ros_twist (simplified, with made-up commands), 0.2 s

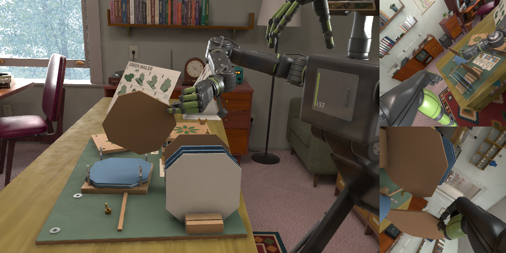R 625 -96 258, 95 -25 -19, 24 97 -8, 0, tips 15 39 123, 17 53 125, 7 45 63, -10 42 57, -22 42 52. L 461 203 460, 0 0 -100, -83 56 0, 96, tips 15 12 123, 21 -106 124, 4 -106 125, -13 -107 122, -28 -104 102. Base. Camera 998 764 508, -43 -85 -31, -90 44 2

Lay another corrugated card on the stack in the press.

right_twist: {linear: {x: 0.034, y: -0.055, z: -0.025}, angular: {x: -0.71, y: -0.07, z: 0.32}}
right_gripper: {position: 0.000}
right_thumb: {thumb_x: 0.000, thumb_y: 0.000, thumb_z: 0.000}
right_index: {index_x: 0.000, index_y: 0.000, index_z: 0.000}
right_middle: {middle_x: 0.000, middle_y: 0.000, middle_z: 0.000}
right_ring: {ring_x: 0.000, ring_y: 0.000, ring_z: 0.000}
right_little: {little_x: -0.002, little_y: 0.001, little_z: -0.005}
left_twist: {linear: {x: 0.000, y: 0.000, z: 0.000}, angular: {x: 0.00, y: 0.00, z: 0.00}}
left_gripper: {position: 0.096}
left_thumb: {thumb_x: 0.000, thumb_y: 0.000, thumb_z: 0.000}
left_index: {index_x: 0.000, index_y: 0.000, index_z: 0.000}
left_middle: {middle_x: 0.000, middle_y: 0.000, middle_z: 0.000}
left_ring: {ring_x: 0.000, ring_y: 0.000, ring_z: 0.000}
left_little: {little_x: 0.000, little_y: 0.000, little_z: 0.000}
cmd_vel: {linear: {x: 0.000, y: 0.000}, angular: {z: 0.00}}
